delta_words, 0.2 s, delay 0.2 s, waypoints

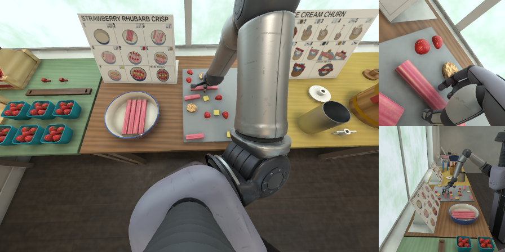R 80 552 465, 0 100 0, -7 0 100, 25, tips 13 14 105, 13 66 106, 5 37 62, -8 34 55. Base. Head -26 67. Camera 580, 0 92 39, 100 0 0

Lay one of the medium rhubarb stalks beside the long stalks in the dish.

R right 0 ccw 1 close 6t500506500i500495500m500500500r500500499 B500500500 E500499
